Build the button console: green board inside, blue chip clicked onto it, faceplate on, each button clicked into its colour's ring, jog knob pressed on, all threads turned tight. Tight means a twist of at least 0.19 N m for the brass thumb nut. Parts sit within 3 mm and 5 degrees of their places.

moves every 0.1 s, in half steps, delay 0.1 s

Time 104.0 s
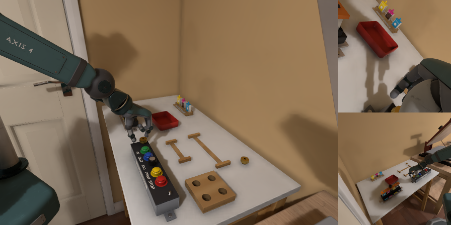C526 R476583384500600500578500563018t517524624i515570625m507543574e396485315

R530502459498512501500
R539502454498514501500
R549502481t499499500i499490499
R557502521i499492499
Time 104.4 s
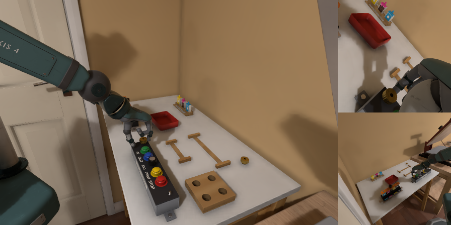C526 R479582376500600500582500557021t516524624i515576626m507543574e395484313

R533502544500496500500i500498500
R494500544500492500500
R470496541500488500500i500501500
R465498540500488500500t507503500
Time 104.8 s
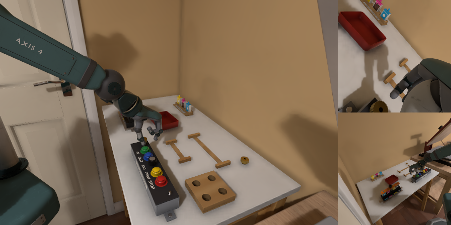C526 R485583382499600500581501558021t509520624i515570625m507543574e401486318

R454500511502492499500t510509500
R444500476t506510499
R466498455502504499500t501503500
R506500456500510500500t499500500
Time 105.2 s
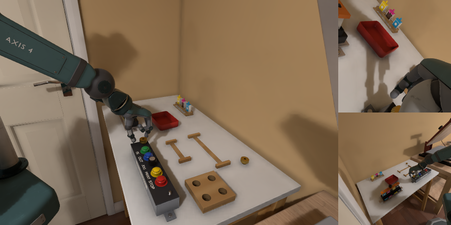C526 R475583384500600500578500563018t517524624i515570625m507543574e396485315

R530502459498514501500t498499500
R534502450499514503500
R521502459498510501500i499490499
R508500482i500490499
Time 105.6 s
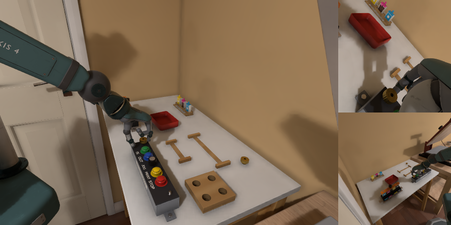C526 R479583375500600500583500556020t515524624i515573625m507543574e395484313

Ri500498500
hold
Ri500502500
R500500500500500500500
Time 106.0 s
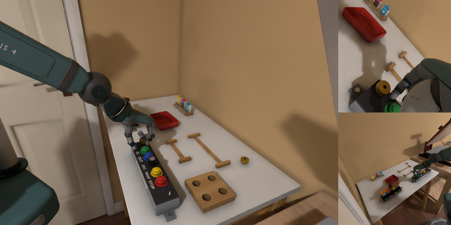C526 R480583374500600500583500556018t515524624i515569625m507543574e395484313

R516500512
R542500532
R543502545500496500500
R510502547500492500500
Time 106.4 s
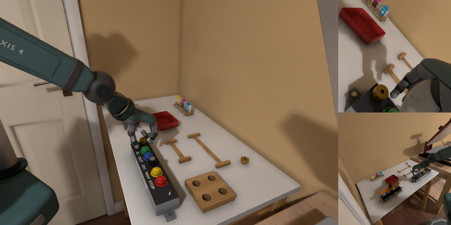C526 R483582376500600500583500556018t515524624i515570625m507543574e398485315

R478498544502490499500
R466498546502488499500
R459498529502490499500t510506500
R446498493t510511500
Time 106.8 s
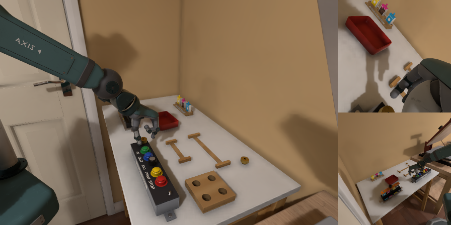C526 R482583385500600500579501561028t508515624i515570625m507543574e401486318

R454500461500502500500t503505500
R486498453500508500500t500501500
R520502457500512500500t498499500
R534502454498514501500
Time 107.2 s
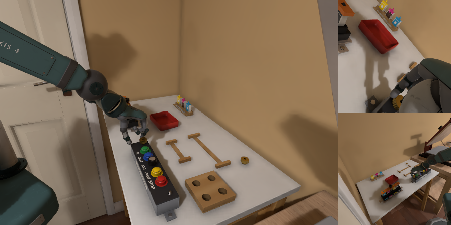C526 R474582381500600500579500561018t517524624i516572625m507543574e395484314

R544502465498512501500i499493499
R556500502i499489499
R547500536500498500500i500496500
R513502545500492500500i500499500
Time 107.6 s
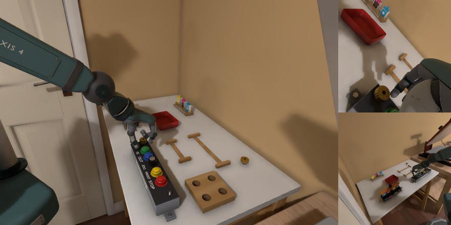C526 R483583377500600500583500556019t515523624i515571625m507543574e398485315

R480500543500490500500i500501500
R467498545502488499500
R461500528502490499500t509507500
R446500493t509512499
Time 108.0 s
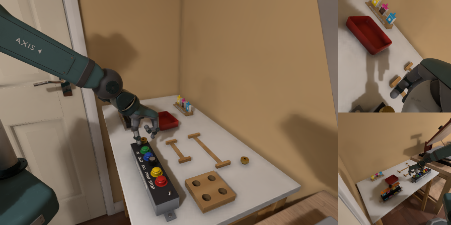C526 R482583385499600500579501561028t509514625i515570625m507543574e401486318

R454500461500500500500t503506499
R488498452500508500500t500501500
R520500457500512500500
R533502455498514501500t498498500
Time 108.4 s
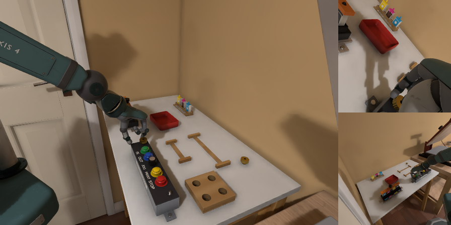C526 R474583381500600500579500561018t517525624i516572625m507543574e395484314

R543502465498512501500t499499500i499492499
R556502502i499489499
R548500538500500500500i500495500
R515502544500492500500i500499500
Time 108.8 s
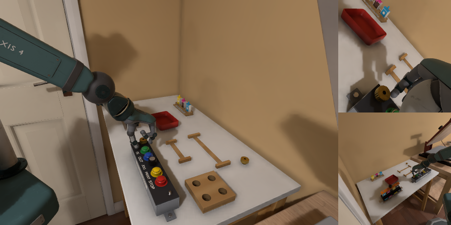C526 R483583377500600500583500556019t515523624i515570625m507543574e398485315

R481498540500488500500i500501500
R467498545502488499500
R459500529502490499500t509507500i500501500
R446498493t509512499
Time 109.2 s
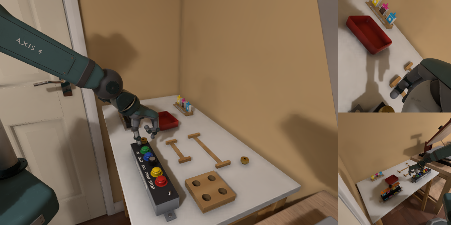C526 R482583385499600499579501561027t509514625i515570625m507543574e401486319

R454498461500500500500t503506500
R488498452500508500500t500501500
R520502457500512500500t498499500
R533502455498514501500t498498500
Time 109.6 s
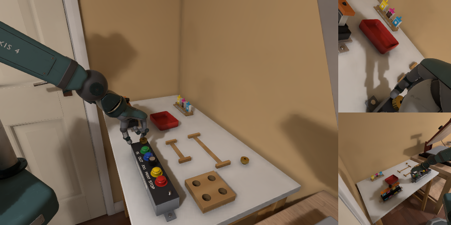C526 R474583381500600500579500562018t517525624i516571625m507543574e395484314

R543502465499512503500i499493499
R557502501i499489499
R549502535500500500500
R512502543500492500500i500499500
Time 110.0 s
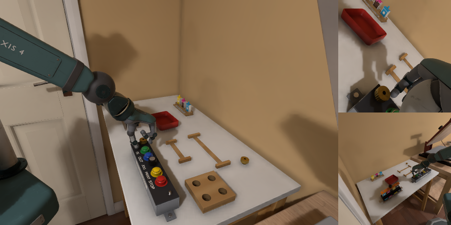C526 R483583377499600500583500556019t515523624i515571625m507543574e399485315

R479498541501488497500i500501500
R467498545501488497500
R458498527502490499500t510506500
R441498487t510511500
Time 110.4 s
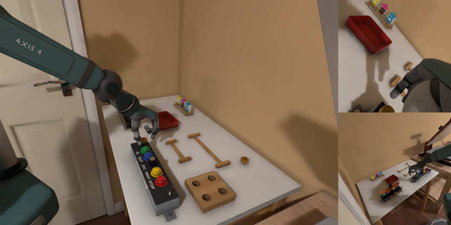C526 R482583385500600500579500561028t508514624i515570625m507543574e401486318

R435500456
R450498459t500501500
R479502475499502503500t498499500
R501504481499504503500
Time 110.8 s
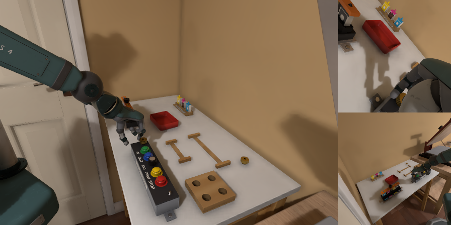C526 R471583380501600500578499563017t518525624i515570625m507543574e392484312

R514504488500506500500
R520502498500504500500
R526502506
R527502508i498506501
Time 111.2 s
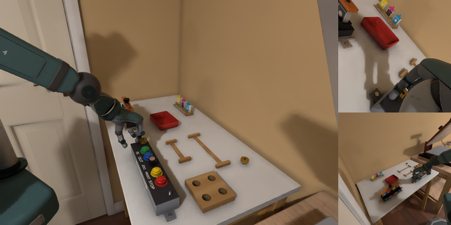C526 R471583378500600500579500561016t516523624i517565624m507543574e392484312

R527502508i497512502
R527502508i496517503
R529500507i495521504
R528500505i494524504
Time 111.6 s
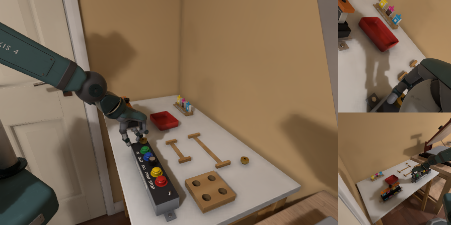C526 R474584381500600500579500561012t516523624i518556622m507543574e395484314

R525500505i494527503
R521502505i494520500
R502500512500498500500i501498499
R490496515500496500500i502489500
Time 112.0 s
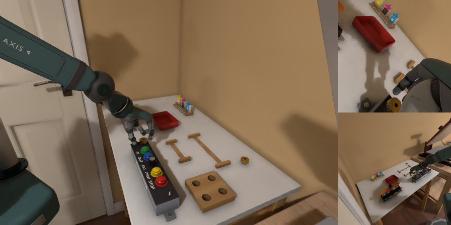C526 R479584382500600500580500560025t516523624i513582626m507543574e398485316

R475496504500494500500i502488500
R459498488
R458498477
R471498477
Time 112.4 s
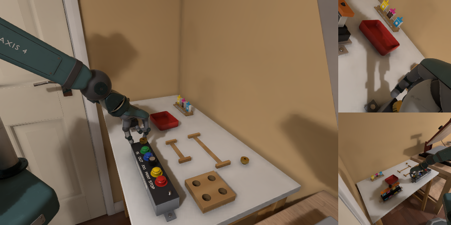C526 R474583383500600500578500563020t515523624i515572626m507543574e395485314

R492500481500502500500
R508504482500506500500
R517504486
R520504496
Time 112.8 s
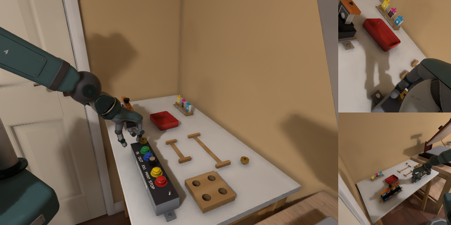C526 R471583379500600500579500562019t515523624i516570626m507543574e392484312

R524504503
R528504505
R531502506501504502500i497509501
R531502506i496515502
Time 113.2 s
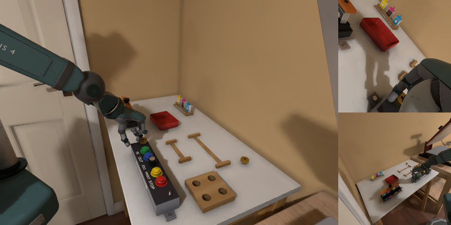C526 R473583380500600500579500562013t515523624i518559624m507543574e394484313

R527502504i495519503
R521500500i494525504
Ri493529504
Ri493532504
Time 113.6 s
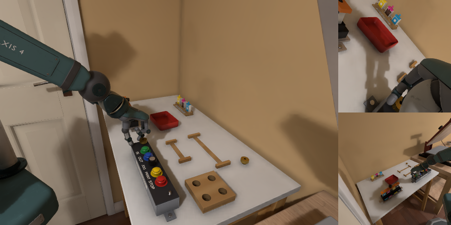C526 R475584382500600500579501561010t515523624i518554621m507543574e396485315

R517500498i492536503
Ri492538503
R519500497i491539502
R512502498i499505500
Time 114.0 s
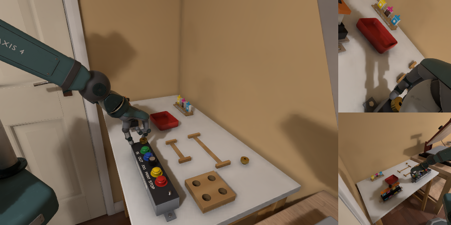C526 R477583382500600500579500561023t515523624i513579626m507543574e397485315

R505498502i503484500
R504500503i503479500
Ri503485500
hold
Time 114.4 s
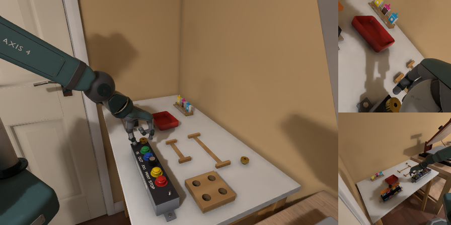C526 R479584382500600500580500560022t515523624i514577626m507543574e398485316

hold
R494498510500496500500
R484496516500494500500
R469496501500494500500
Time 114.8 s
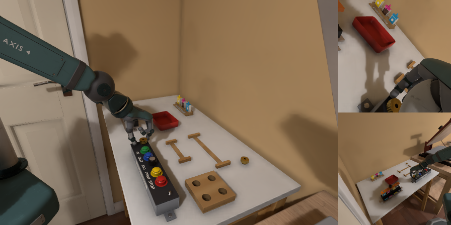C526 R478584383500600500579500561019t515523624i515571626m507543574e398485316

R458498482
R464498476
R479500482
R499502482500504500500
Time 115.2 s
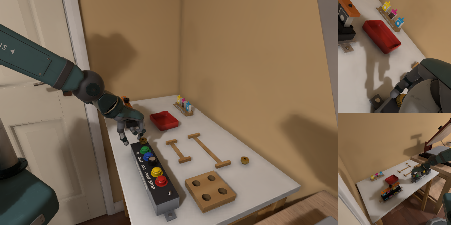C526 R471583381500600500578500563019t515523624i515571626m507543574e393484312

R513504482500506500500
R519502492
R523502501
R526502506i498503500
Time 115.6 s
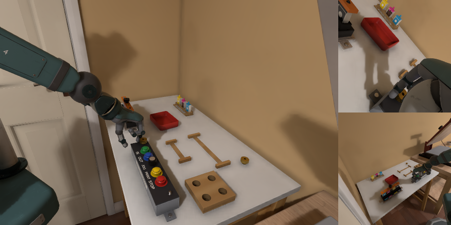C526 R472583379500600500579500561017t515523624i517568625m507543574e392484312

R527502508i497507501
R530502509i497513502
R530500509i496518503
R525500505i494525504
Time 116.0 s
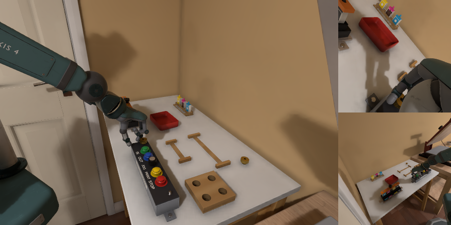C526 R474584381500600499579500562010t515523624i518554622m507543574e395485314

Ri493531505
Ri492536505
Ri492540504
Ri491544503
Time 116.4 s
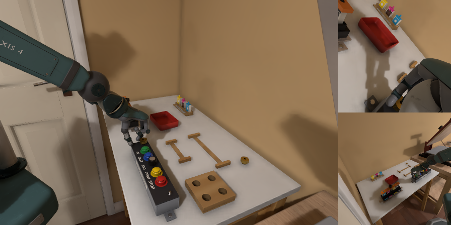C526 R475584382500600499579500562009t515523624i518551621m507543574e396485315

Ri491547502
R524500503i490549501
R527500504503504501500i490549501
R530500504i490550501
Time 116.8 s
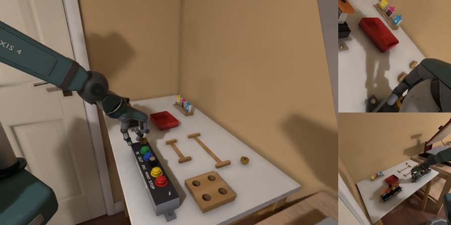C526 R475583382500600499579500562010t515523624i517554621m507543574e396485315

Ri490550500
hold
hold
hold
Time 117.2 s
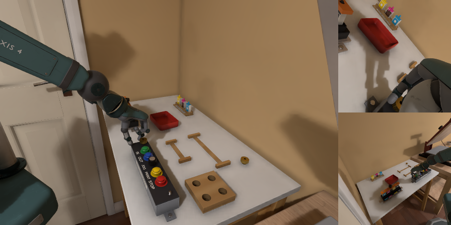C526 R475583382500600500579500561012t515523624i517557623m507543574e396485315

Ri491548498
R530502502
R531502503
R532502505
R533502510
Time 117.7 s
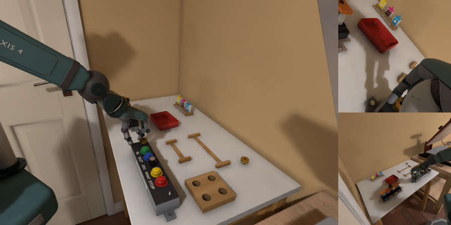C526 R475583382500600500579500561012t515523624i517557623m507543574e397485315

R527502513500500500500
R500498513i502484502
R490494510500498500500i504470503
R497498506i504470502
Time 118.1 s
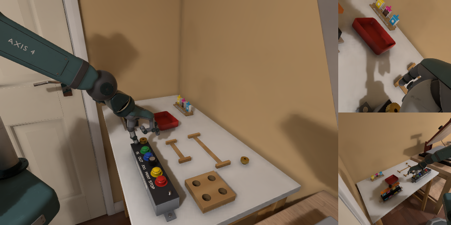C526 R479583384500600500579500562034t515523624i511601623m507543574e399485317

R497500504
Ri501494500
hold
R501500497
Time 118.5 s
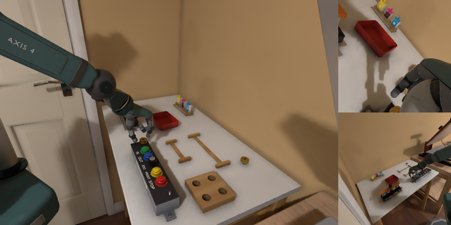C526 R478583385500600500578500562019t515523624i515572625m507543574e399485317

R501498497
R501484497
R506468499
R531458495500504500500
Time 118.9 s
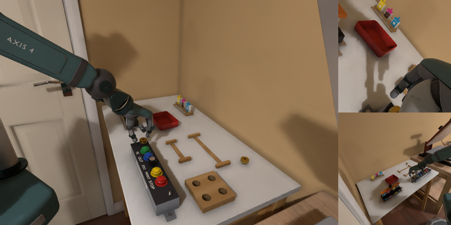C526 R478582385500600500579500562019t515523624i515571626m507543574e398485316

R563458486500510500500
R592474480500516500500
R604492478500516500500
R612500476500516500500
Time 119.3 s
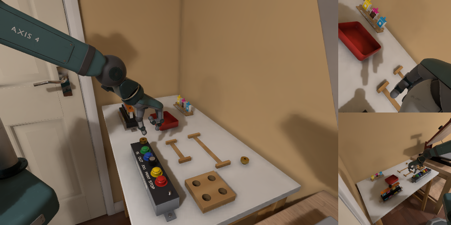C526 R489574383500600500582500557019t515523624i515571626m507543574e401486318

R614502475500516500500
R615500474501516497500
R615500474501514497500
R613500473499512498500
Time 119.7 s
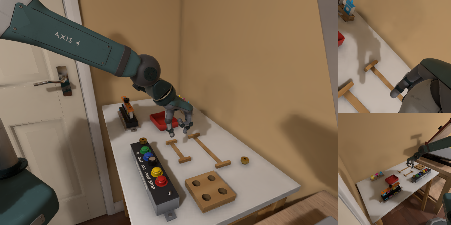C526 R512574379499600500588501547019t515523624i515571626m507543574e416491323

R613500473499512498500
R613500473501512497500
R614500475501512497500
R611500474502510499500
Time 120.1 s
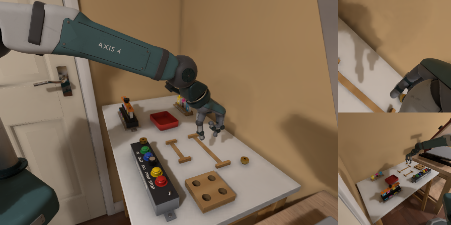C526 R535574374499600500592501539019t515523624i515571626m507543574e431499326

R606502477500510500500
R589510479501508497500
R567520484501506497500
R536524492
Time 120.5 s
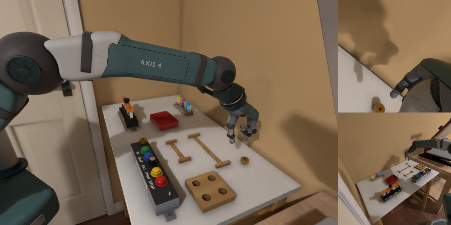C526 R556575370499600500595501532019t515523624i515571626m507543574e447514328

R514522497
R501512497
R499504498
hold
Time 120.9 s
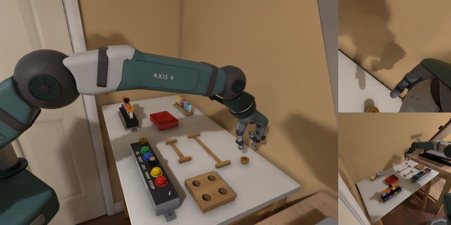C526 R561579369500600500595500531019t515523624i515571626m507543574e451519328

hold
R500506500
R499514498
R499526498
R502532499
